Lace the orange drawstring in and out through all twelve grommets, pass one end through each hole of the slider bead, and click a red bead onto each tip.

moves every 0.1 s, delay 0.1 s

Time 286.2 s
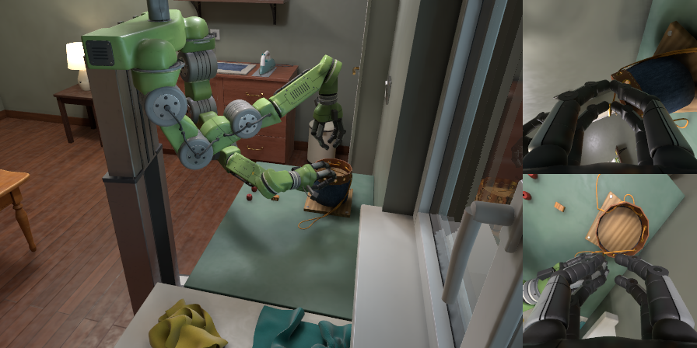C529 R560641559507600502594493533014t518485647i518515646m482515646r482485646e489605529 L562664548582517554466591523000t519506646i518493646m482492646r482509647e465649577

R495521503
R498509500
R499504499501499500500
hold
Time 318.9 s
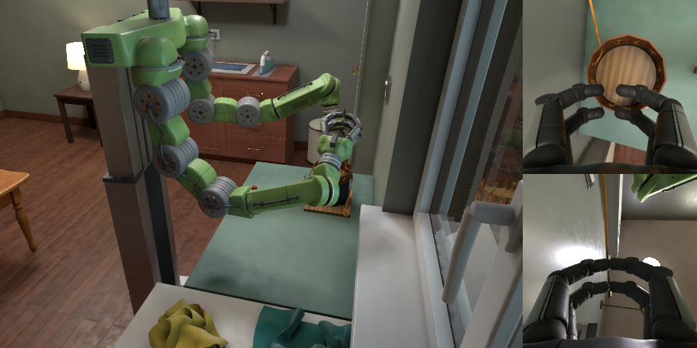C529 R562597515534450580407497538000t518495631i518506631m482506630r482491630e472651493 L574660580516592465405524520014t519515631i518485631m482485631r482515631e490627603

R491460479t501515488i500477482m500479484r500521485e509487488 L494504515509522496500
R491460479i500476481r500522484e510486487 L495503515509522496500
R491460479500500499500t500515488m500478483e511485486 L495503516509522496500
R491461479t499516488i500476481m500477482r500523483e510486485 L494504516509522496500
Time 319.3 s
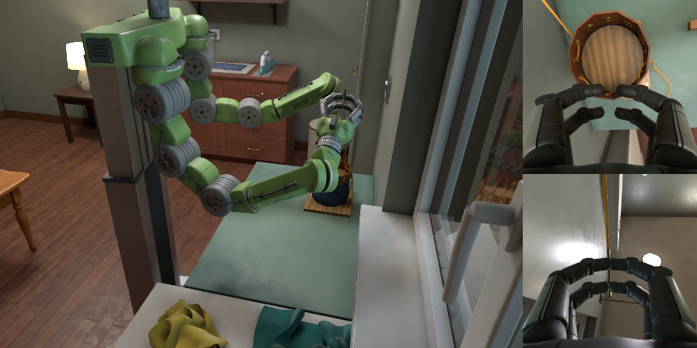C529 R559581506534450580407497538000t519496631i518505631m482506630r482491630e475646487 L572662586512595473418525552014t519515631i518485631m482485631r482515631e491629604

R491459479t499516487i500475480r500524482e511483484 L494504516509522497500
R491460479t500517487m500476481e510483484 L494504516508522498500
R491460479t500517486i500474479m500476480r500525481e510481483 L495504516508523498500
R491461479i500473478m500475479r500525480 L495504515508523499500
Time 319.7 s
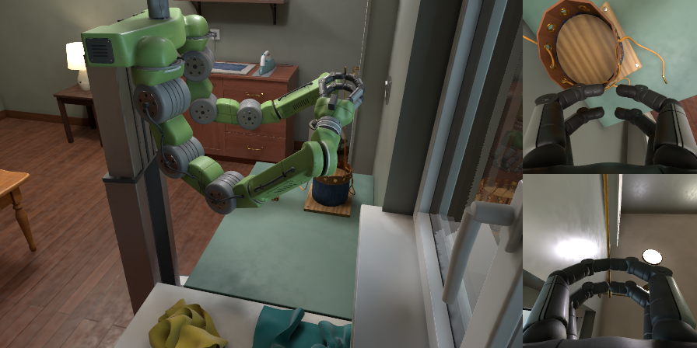C529 R556564497534450580407497538000t518496631i518505631m482506630r482491630e479640481 L570664593509598481440521577014t519515631i518485631m482485631r482515631e492630605

R491460480t500518485i500473477r500526479e506489490 L495503515508523499500e501497501
R491460480i500472477m500474478e510478482 L494504515508523499500
R491460479i500472476r500527478 L494504516507523500500
R490460479 L494504515507522501500
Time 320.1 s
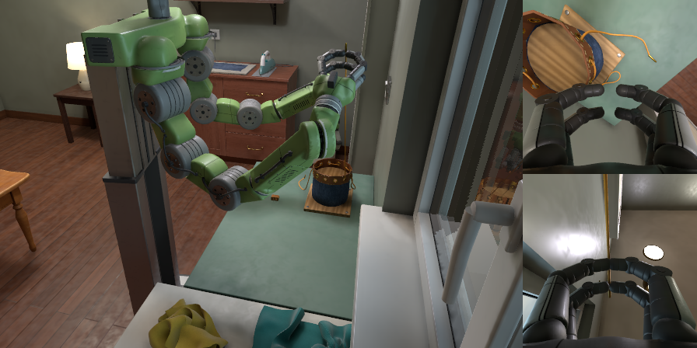C529 R553548489534450580407497538000t519496630i518505631m482506630r482491630e483632473 L568666599505599489469512594014t519515631i518485631m482485631r482515631e492630605

R491461479 L495503514506520501500
R491460480 L495503512505518501500
R491460481 L496502511505515501500
R492465483 L496502510504513501500
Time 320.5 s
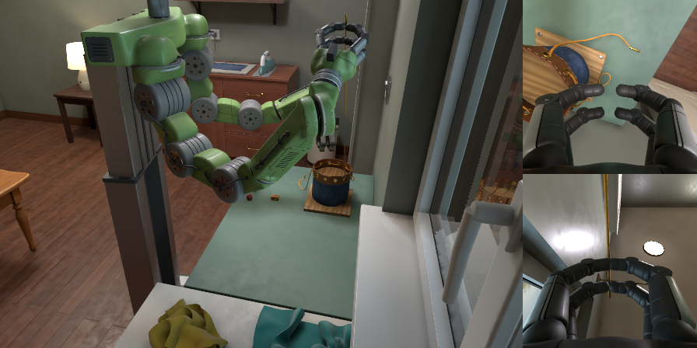C529 R550532480534450580407498538000t519496630i518505631m482506630r482491630e487620465 L566667605501600496497504600014t519515631i518485631m482485631r482515631e492631606

R493472486 L497501508503510501500
R495482491 L497501506502507500500
hold
hold
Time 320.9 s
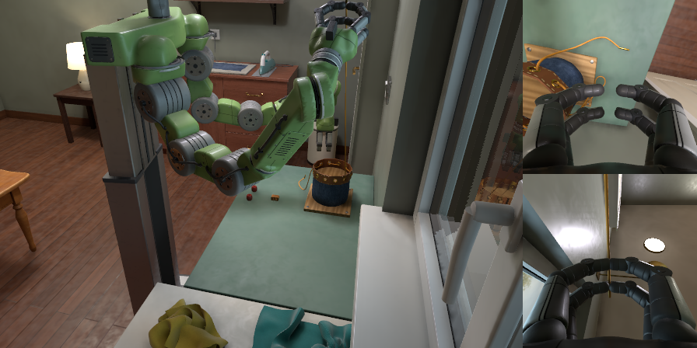C529 R548523474534450580407497538000t519496630i518505631m482506630r482491630e488611459 L565668608501600500510500600014t519515631i518485631m482485631r482515631e492632606

L499499500
hold
hold
hold
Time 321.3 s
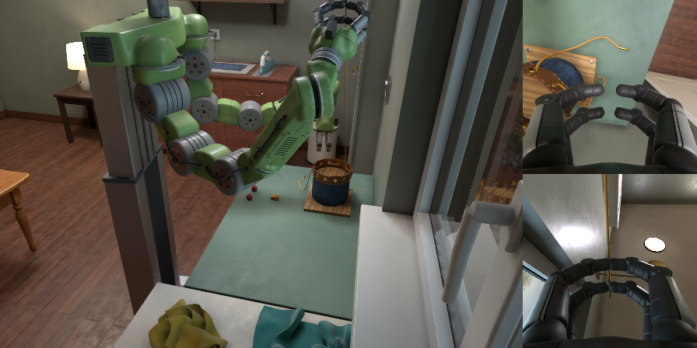C529 R548523474534450580407497538000t519496630i518505631m482506630r482491630e488611459 L565668608501600500510500600014t519515631i518485631m482485631r482515631e492632606

R499499502 L499500502
hold
hold
R498499502
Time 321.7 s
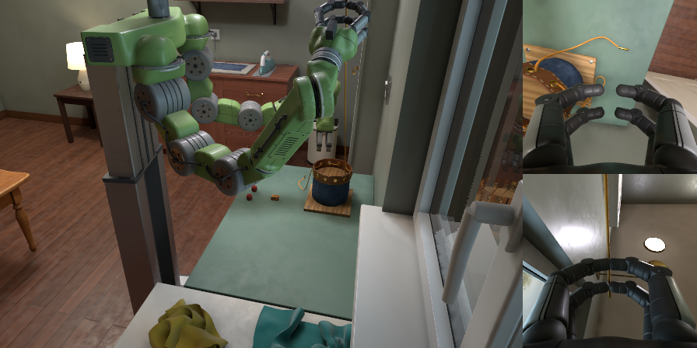C529 R548523475534450580407497538000t519496630i518505631m482506630r482491630e488611459 L565668608501600500509500600014t519515631i518485631m482485631r482515631e492632606

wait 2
L500495507
L500491515
L501486523
L501484526
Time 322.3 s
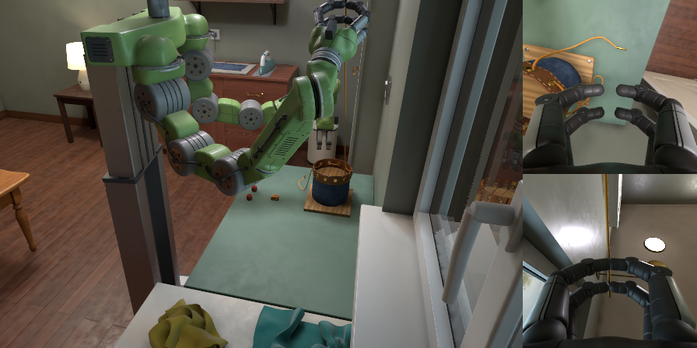C529 R548523475534450580407497538000t519496630i518505631m482506630r482491630e488611459 L565667611501600500509500600014t519515631i518485631m482485631r482515631e492631607

L501485523
L500490517
L500494509
L500497504
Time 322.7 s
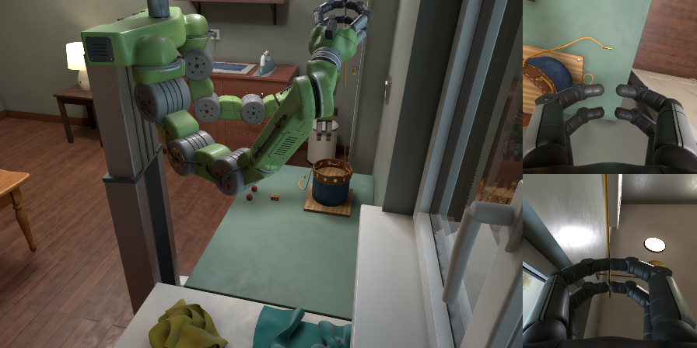C529 R548522475534450580407497538000t519496630i518505631m482506630r482491630e488611459 L566662619501600500510500600014t519515631i518485631m482485631r482515631e494626610

hold
L499499501
hold
hold
hold
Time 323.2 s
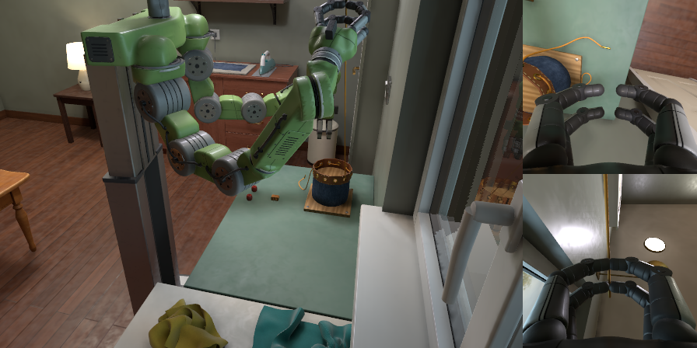C529 R548523475534450580407497538000t519496630i518505631m482506630r482491630e488611459 L567661620501600500509500600014t519515631i518485631m482485631r482515631e494626611

Lt500502502i500498502m500498502r500502502
Lt500514511i500486511m500486511r500514511
Lt500533517i500464518m500464518r500536518
Lt500548514i500452514m500452514r500548514
Lt500539505i500457504m500457504r500543504
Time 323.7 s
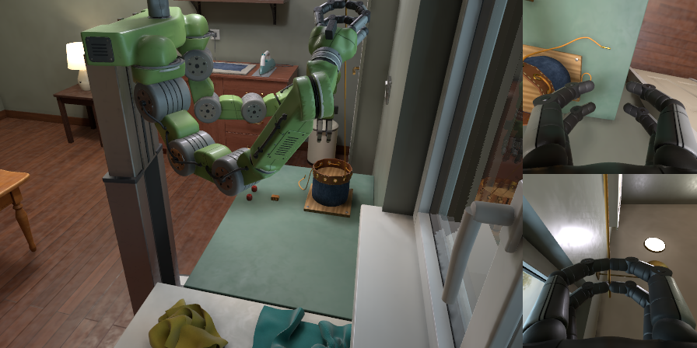C529 R548523475534450580407497538000t519496630i518505631m482506630r482491630e488611459 L566661620501600500509500600043t519530642i518470642m482471642r482529642e494626611

Lt500527498i500473498m500473498r500527498
hold
hold
hold
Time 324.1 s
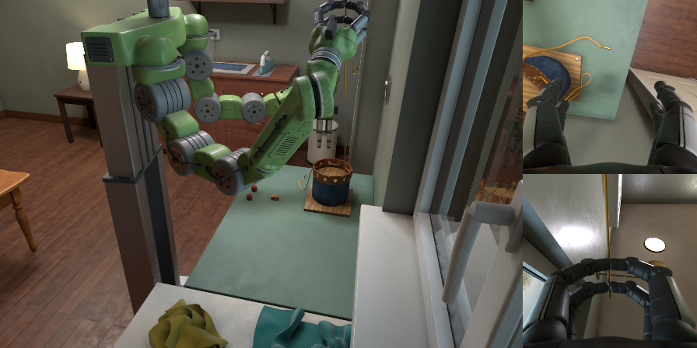C529 R548523475534450580407497538000t519496630i518505631m482506630r482491630e488611459 L566661620501600500509500600126t519573647i518426647m482426647r482573647e494626611

hold
R499489501 L498500499
R499477501 L498501498
R498463502499500500500 L498502497
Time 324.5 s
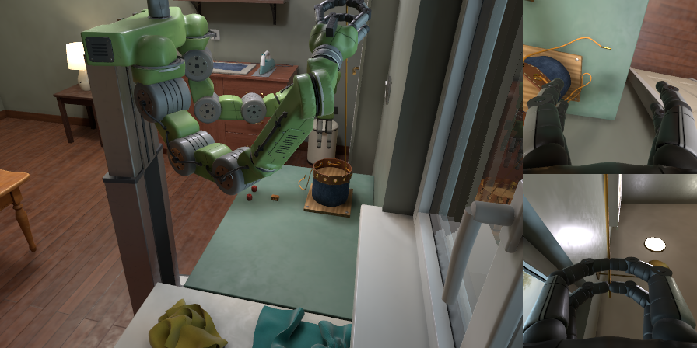C529 R548521475534450580407497538000t519496630i518505631m482506630r482491630e488610459 L566661620501600500509500600126t519574646i518426647m482426647r482574646e494626611

R498461502496501501500e507480495 L498501497e500498498
R500492505488504503500 L498501497e500496498
R504531507480506504500 L498501497e500497498
R506555507476506505500 L498501497e500499498
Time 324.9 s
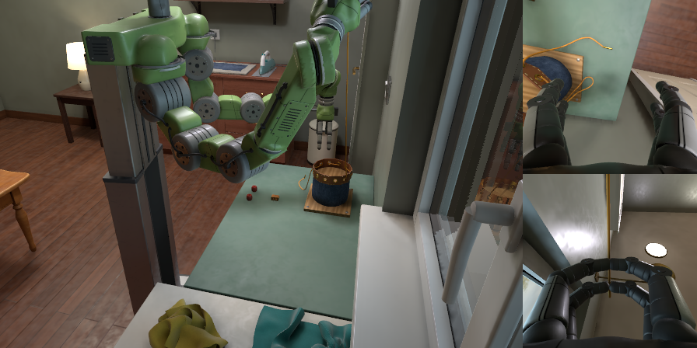C529 R549513476538460584409500541000t519496630i518505631m482506630r482491630e492600455 L566662619500600500510500600126t519574646i518426647m482426647r482574646e494625610

R507561508476506505500 L499502497e500499498
R508561510476505505500 L499502498
R509561511476504505500 L499502498
R508560511477503504500 L499501497
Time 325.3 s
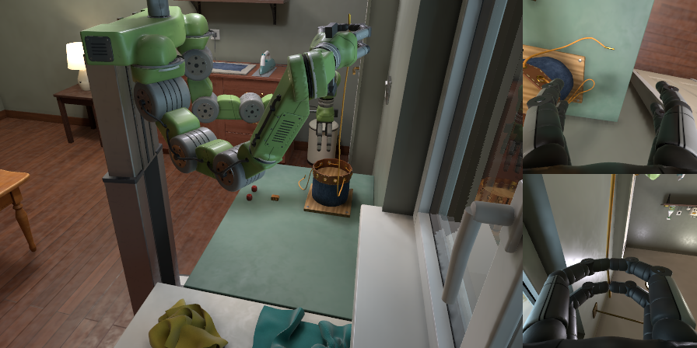C529 R553539480546491588412508547000t519496630i518505631m482506630r482491630e490606456 L566663617500600500509500600126t519574646i518426647m482426647r482574646e493625610

R507560511477503504500 L498502495
R507560510478502504500 L498503495
R507559510478501503500 L498503495
R507560510479501503500 L498503495
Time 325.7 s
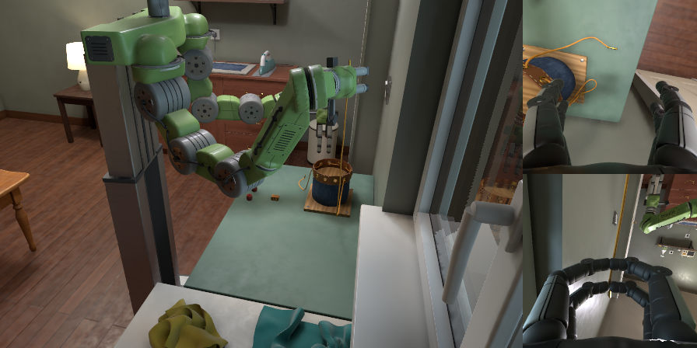C529 R556565483549520585413518546000t519496630i518505631m482506630r482491630e489613460 L566664615501600500510500600126t519574646i518426647m482426647r482574646e492626609

R507560511479501503500 L498503495
R508560511480500504500 L499503495
R508559511480499504500 L499503495
R508560511480499504500 L499502495
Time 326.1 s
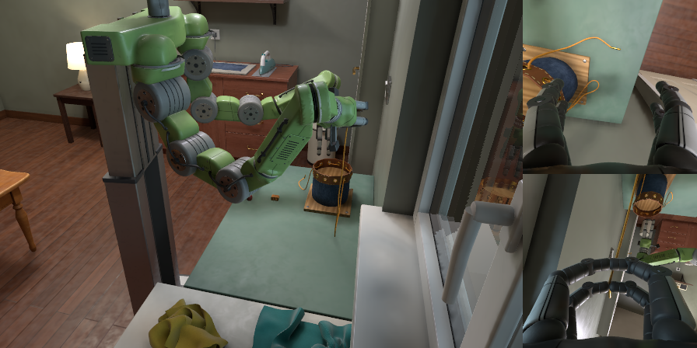C529 R560591487549545575413527541000t519496630i518505631m482506630r482491630e489622467 L566665613500600500509500600126t519574646i518426647m482426647r482574646e492627608

R508560511480499503500 L498503495
R508560511480499504500 L498502496
R508560511480498504500 L498502497
R508561511480498505500 L499501498
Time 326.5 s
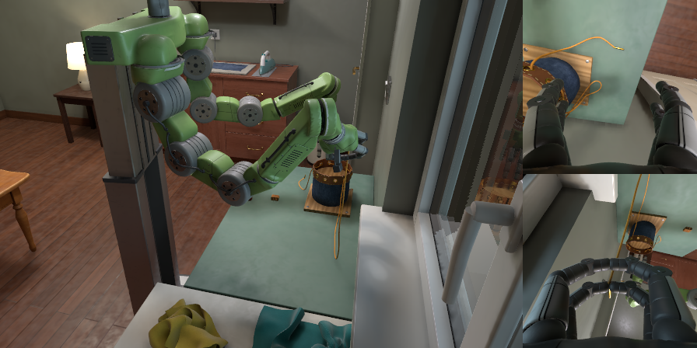C529 R563617491545566560411533531000t519496630i518505631m482506630r482491630e488630477 L565667611501600500510500600126t519574646i518426647m482426647r482574646e492628607

R508561511479498506500 L499501498e498491498
R508560512478498507500 L499501497
R507559512479498507500 L498501497
R507555511480498506500 L498501497
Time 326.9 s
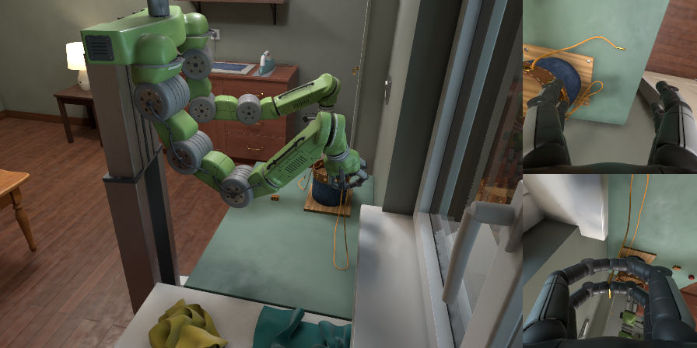C529 R567643495536584540407532518000t519496630i518505631m482506630r482491630e488639487 L565667610500600500509500600126t519574646i518426647m482426647r482574646e491625606

R506549509482498506500 L498501497
R505537507485498505500 L499501496
R503525505490499503500 L499501496
R501512502495500501500
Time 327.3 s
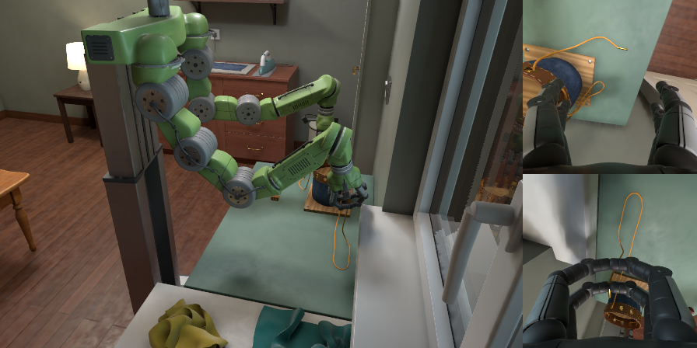C529 R570662498528594520404527508000t519496630i518505631m482506630r482491630e488645496 L565668609501600500509500600126t519574646i518426647m482429648r482574646e490626606

Lm500495498
hold
R499499500500500500500 Lm500493497
R499499500 Lm500492497
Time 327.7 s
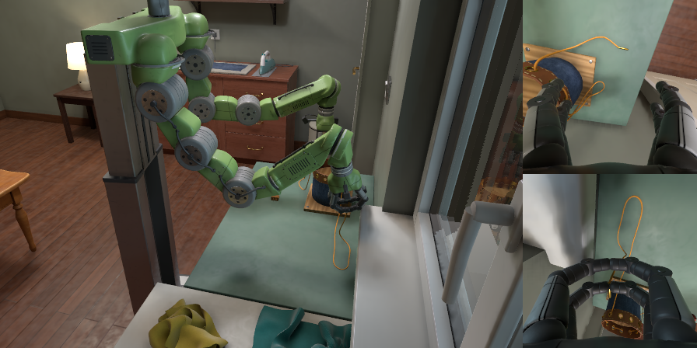C529 R570664498527595518404527507000t519496630i518505631m482506630r482491630e488646498 L565668608501600500509500600126t519574646i518426647m482430648r482574646e490626606

Lm500491496
hold
Lm500490496
R499499498
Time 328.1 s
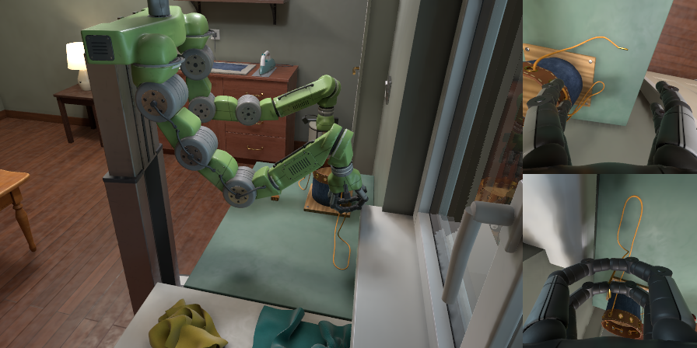C529 R570664498527595517404526507000t519496630i518505631m482506630r482491630e488646498 L565668609501600500509500600126t519574646i518426647m482430648r482574646e490626606

Lm500489495
R499499498 Lm500489495
Lm500488495
hold
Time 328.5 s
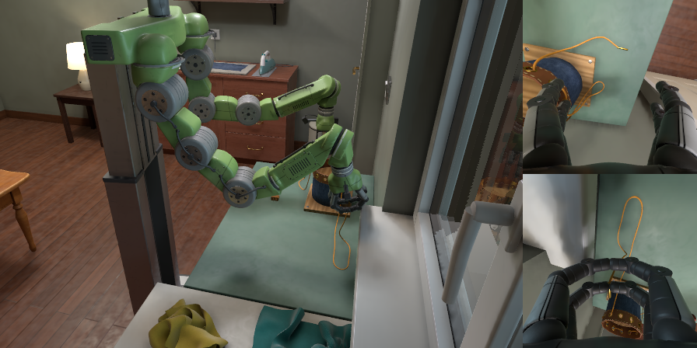C529 R570664498527595517404526507000t519496630i518505631m482506630r482491630e488646497 L565668609501600500509500600126t519574646i518426647m482429648r482574646e490626606

Lm500487494
Lm500487494 B499503501
Lm500487494 B496513506
Lm500487494 B492527513
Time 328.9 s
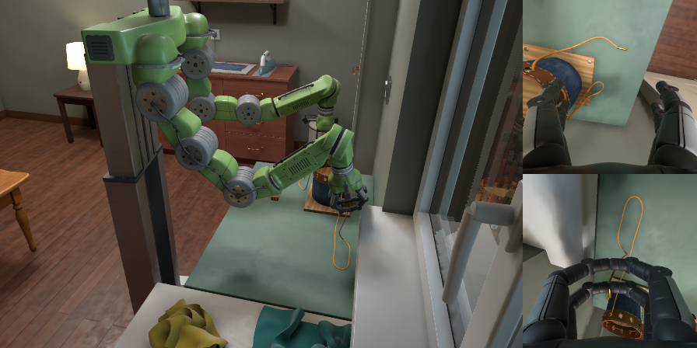C529 R570664498527595518404526507000t519496630i518505631m482506630r482491630e488646498 L565668609500600500509500600126t519574646i518426647m482427647r482574646e490626606

B488539519
Lm500505502 B486543522
Lm500509504 B488537519
Lm500509504 B492523512
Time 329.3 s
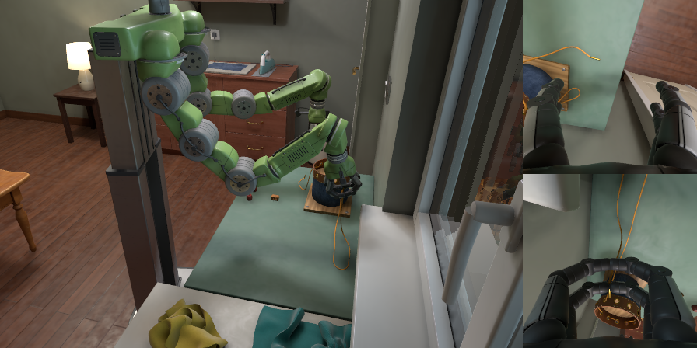C529 R569664523526595519404526502000t519496630i518505631m482506630r482491630e488646515 L559668633501600500504500600126t519574646i518426647m482419643r482574646e485626623

hold
R501503487 L501498488
hold
hold
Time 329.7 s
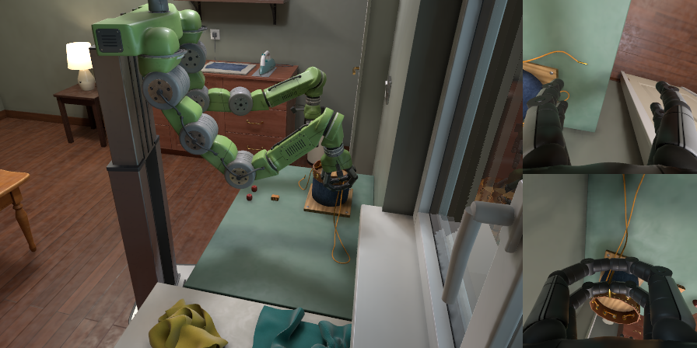C529 R569664528526595519404526501000t519496630i518505631m482506630r482491630e487646522 L556668638501600500503500600126t519574646i518426647m482425646r482574646e482626630

hold
hold
hold
hold
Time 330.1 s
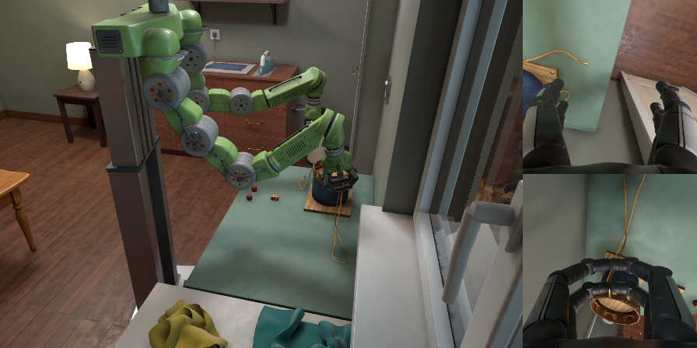C529 R569664528526595519404526501000t519496630i518505631m482506630r482491630e487646522 L556668638501600500503500600126t519574646i518426647m482425646r482574646e482626630

hold
hold
hold
hold
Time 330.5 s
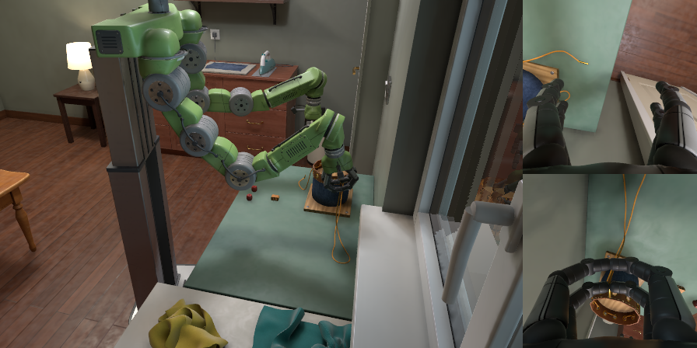C529 R569664527526595519404526501000t519496630i518505631m482506630r482491630e487646522 L557668637500600500503500600126t519574646i518426647m482425646r482574646e482626630

hold
R499501503 L500495492499505500500t500494500i500506500m500507500r500494500
R499503504 L502491481498512500500t500488500i500512500m500512500r500488500
R499505505 L504486468497519499500t500488500i500511500m500512500r500488500
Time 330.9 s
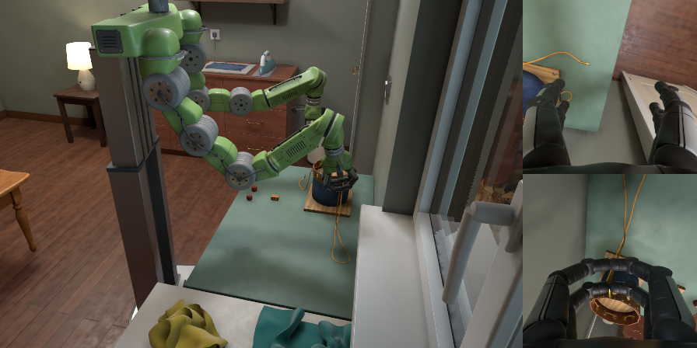C529 R569665528526595519404526501000t519496630i518505631m482506630r482491630e487646522 L557667636500600499507501600125t519570647i518429647m482430647r482570647e482626630

R499505505 L506483459496525499500t500491500i500511500m500512500r500489500
R499505506 L507481452495530499500t500494500i500511500m500512500r500489500e512485486
R499506506 L508482448494533498500t500495500i500511500m500512500r500488500e513483484
R500507508 L508485446494534497500t500495500i500511500m500512500r500489500e511485484
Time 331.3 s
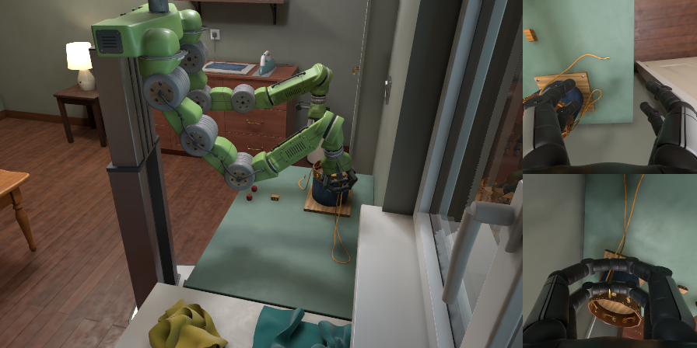C529 R569667531526595519404526501000t519496630i518505631m482506630r482491630e486647523 L560661618500600493543506590098t519558647i518444647m482446646r482555647e485622625

R500508508 L508488446493533496500t500494500i500511500m500512500r500488500
R500508509 L508491446493533495500t500492500i500511500m500512500r500488500
R499508509 L508494446493533495500t500491500i500511500m500512500r500488500
R499507508 L508497446494533494500t500491500i500511500m500512500r500488500
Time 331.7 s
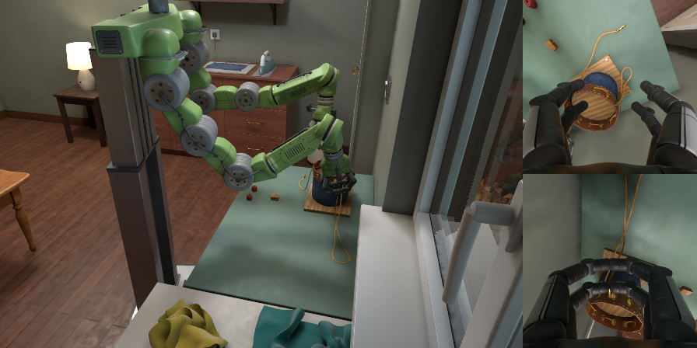C529 R569671534526595519403526501000t519496630i518505631m482506630r482491630e485648525 L564657596500599484580509559076t519550647i518457647m482460646r482541647e490617618

R499505507500500500500 L508499447493533493500t500491500i500512500m500512500r500488500
R498505506 L507502450493531492500t500491500i500512500m500512500r500488500
R498505507 L506505455494527492500t500489500i500513500m500512500r500488500
R499505506 L504511467496520494500t500488500i500513500m500512500r500487500
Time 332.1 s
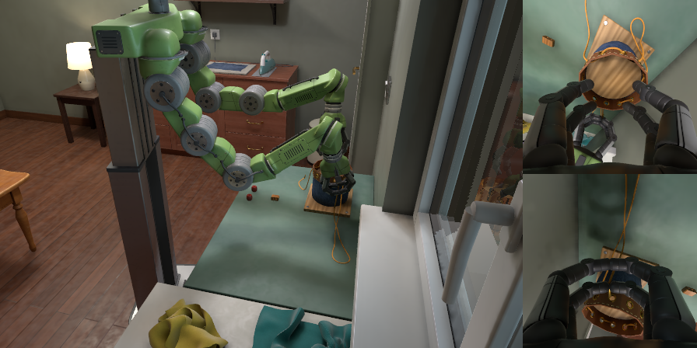C529 R569673537526595519403526501000t519496630i518505631m482506630r482491630e484649526 L568657574500597476598505517051t519538647i518471647m482474647r482527647e496618610

R499505506 L503515479497513496500t500488500i500513500m500512500r500488500
R499504506 L501520490t500488500i500506500m500505500r500494500
R498504506 L500523497t500487500i500506500m500505500r500495500
R499503505 L498523500499500499500i500502500m500501500r500498500
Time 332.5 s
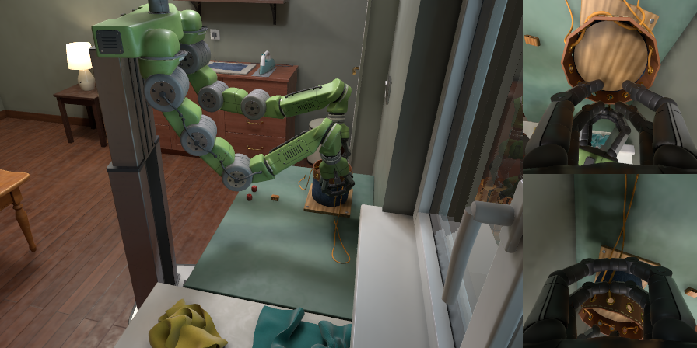C529 R569676539526595519403526501000t519496630i518505631m482506630r482491630e484649527 L569664565499596473600501500024t519523647i518483647m482485647r482515647e498621606

R499502504 L498519500t500493497i500516495m500514495r500486495
R499501503 L499511500t500498500i500502500m500501500r500499500
Lt500495499i500506498m500505498r500494498
L499500500t500488496i500513493m500513494r500487493
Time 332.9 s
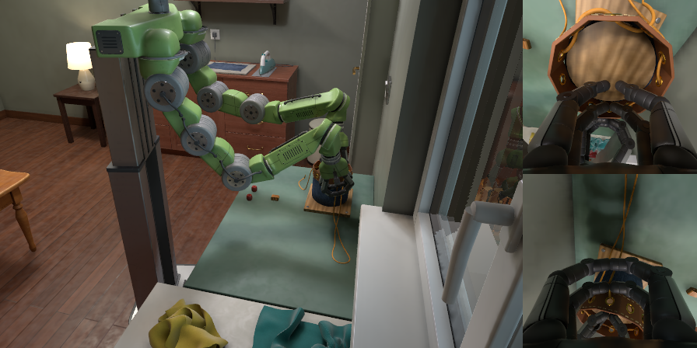C529 R569677540526595519403526501000t519496630i518505631m482506630r482491630e483650528 L569670565500596473600500500007t519515646i518491646m482491645r482509645e497625606

Lt500499501i500496501m500496502r500504501
Lt500503502m500494503
hold
hold
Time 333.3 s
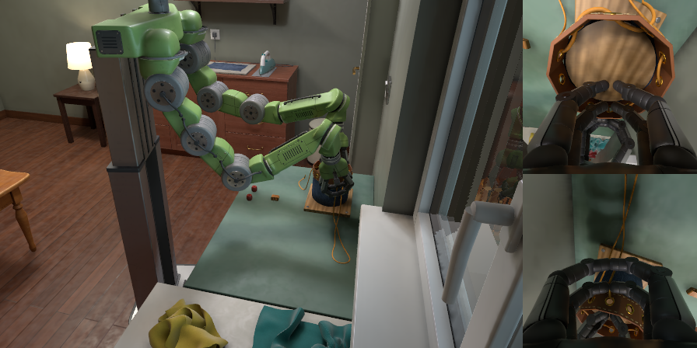C529 R569677540526595519403526501000t519496630i518505631m482506630r482491630e483650528 L569671565500596472600500500006t519512646i518489646m482489646r482511646e496625606

hold
R499500501 Lm500499500
R499499502 L498499501
R498499502
hold
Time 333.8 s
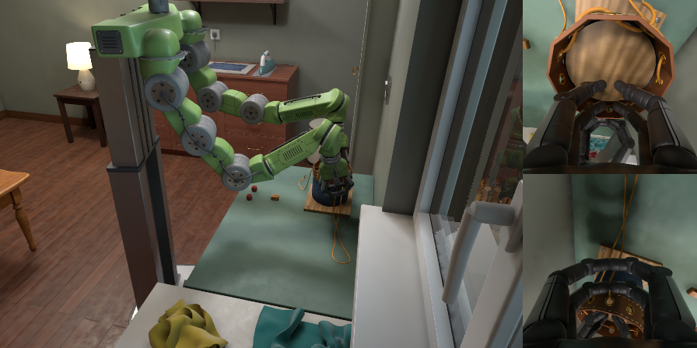C529 R569677540526595519403526501000t519496630i518505631m482506630r482491630e483650528 L569671565500596472600500500009t519513647i518487647m482487647r482513646e496625606

L499499501
hold
R499499501
R499498504
R499497509
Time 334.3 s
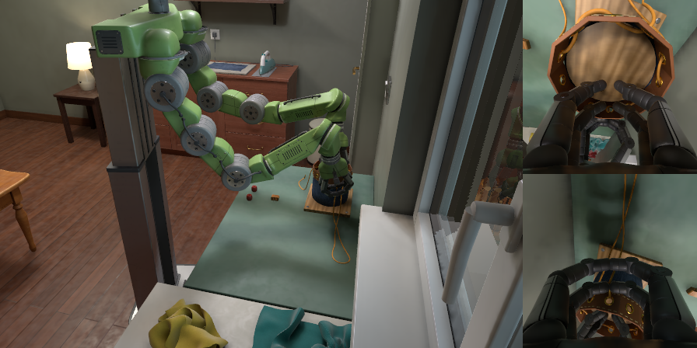C529 R569677541526595519403526501000t519496630i518505631m482506630r482491630e483650528 L569671565500596472600500500009t519513647i518487647m482487647r482513646e496625606

R499496512 L499501498
R499497512 L499504494
R499497512 L499505492
R499497511 L499503492
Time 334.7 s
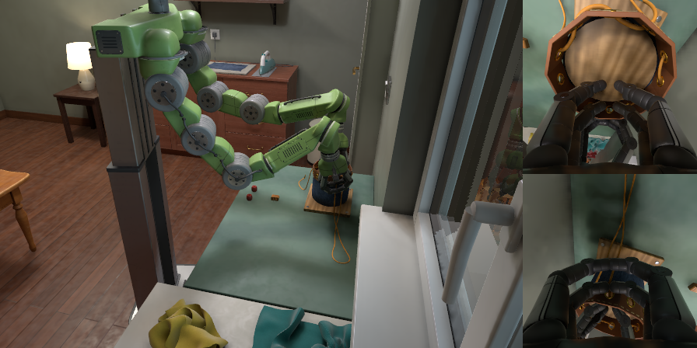C529 R569676545526595519403526501000t519496630i518505631m482506630r482491630e483650529 L569672564500596472600500500009t519513647i518487647m482487647r482513646e497625606

R499497508 L498501494
hold
L498499497
hold
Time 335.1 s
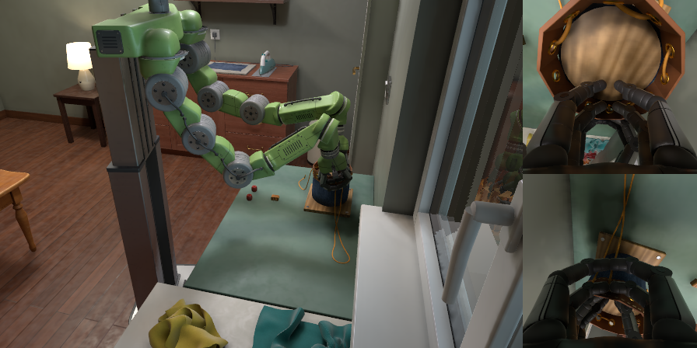C529 R569676548526595519403526501000t519496630i518505631m482506630r482491630e483649531 L569673562500596472600500500009t519513647i518487647m482488647r482512646e497625605

Lt500498500i500501500m500501500r500500501
Lt500495500i500505500m500505500r500496500
Lt500495500
Lt500495500i500505500m500505500r500495500
Lt500495500i500505500m500499500r500500501
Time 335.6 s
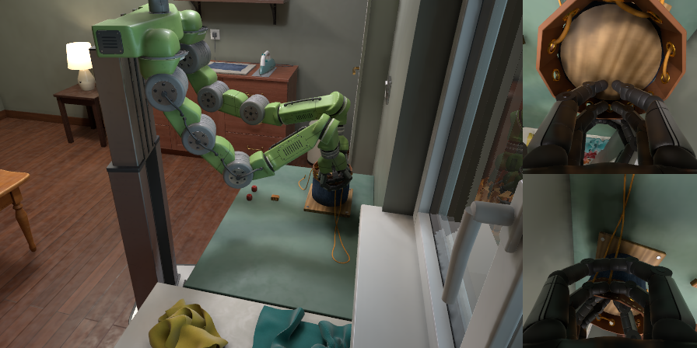C529 R569676548526595519403526501000t519496630i518505631m482506630r482491630e483649531 L569673562500596472600500500002t519509647i518491647m482491647r482509646e497625605

Lt500497499i500504498m500505498r500495498
Lt500495496i500509495m500510495r500490495
Lt500493495i500512493m500514493r500487493
hold
